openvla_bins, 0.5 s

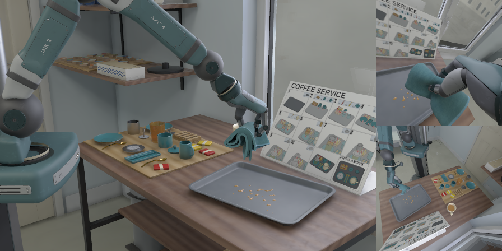R 175 19 1193, 5 85 53, 99 2 -11, 8, tips 21 29 125, 22 52 126, 5 52 123. Base. Camera 586, -2 -96 -29

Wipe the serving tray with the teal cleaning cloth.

128 130 129 128 126 128 1 128 128 128 128 128 128 128 128 128 128 128 128
